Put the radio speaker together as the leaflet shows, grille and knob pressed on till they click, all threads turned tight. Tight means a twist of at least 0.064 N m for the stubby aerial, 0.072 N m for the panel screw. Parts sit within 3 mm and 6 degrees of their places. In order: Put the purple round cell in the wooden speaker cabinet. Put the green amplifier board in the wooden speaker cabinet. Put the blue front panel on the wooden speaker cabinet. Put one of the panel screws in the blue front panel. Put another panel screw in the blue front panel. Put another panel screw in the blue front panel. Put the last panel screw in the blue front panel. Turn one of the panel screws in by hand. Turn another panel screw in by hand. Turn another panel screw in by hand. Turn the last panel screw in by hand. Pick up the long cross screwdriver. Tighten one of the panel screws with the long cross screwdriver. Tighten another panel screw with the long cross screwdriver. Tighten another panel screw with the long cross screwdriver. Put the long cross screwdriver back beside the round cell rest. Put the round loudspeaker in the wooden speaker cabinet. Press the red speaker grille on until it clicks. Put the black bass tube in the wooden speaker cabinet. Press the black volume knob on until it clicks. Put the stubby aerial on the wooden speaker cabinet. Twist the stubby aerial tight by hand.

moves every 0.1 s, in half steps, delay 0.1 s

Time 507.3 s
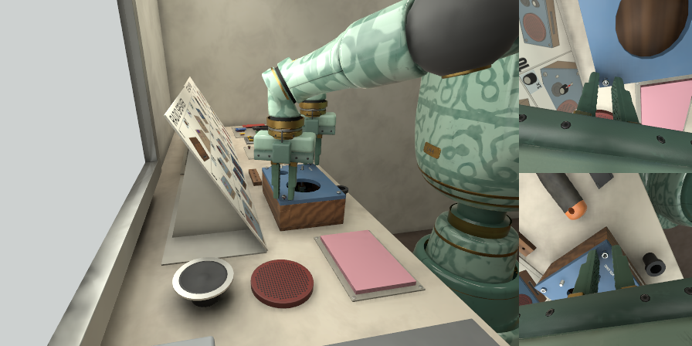C521 R531566437500600500599500484018e551510507 L511567389500600500600500496018e545491328

R500500500 L502498499502396499500
L500498500502396499500
L500498500500396500500
L500500500500396500500
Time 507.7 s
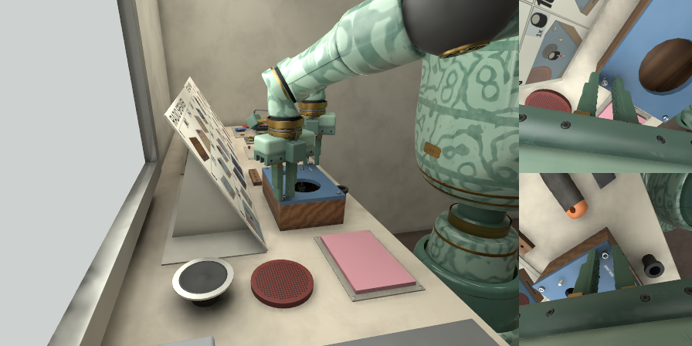C521 R531566437500600500599500483018e551511507 L511567389500600500580500560018e544488329

L503498501502396499500
L503498501502396499500
L500498500500396500500
L500500500500396500500e498472510
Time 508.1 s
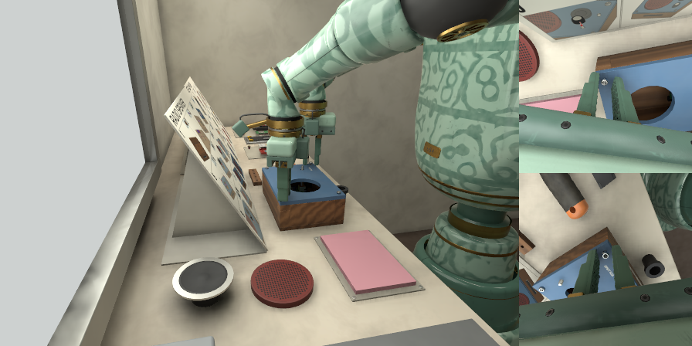C521 R531566437500600500599500483018e551511507 L511567389500600500505500600018e544483331

L500498500503396501500
L503498501502398499500
L502500499500404500500
L500498500500440500500
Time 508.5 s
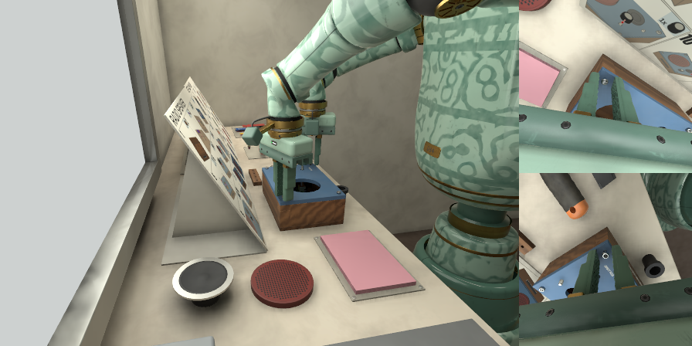C521 R531566437500600500599500483018e551511507 L511567389500600500441500581018e543479332

L501498502500478500500
hold
hold
R501500502500500500482 L502500499500502500482
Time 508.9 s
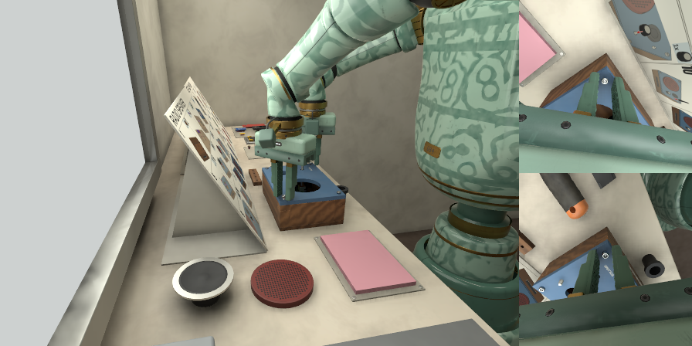C521 R531566437500600500599500483018e551511507 L511567389500600500421500561018e543477333

hold
R502498499
hold
R502498499500506500500 L502500499500508500500
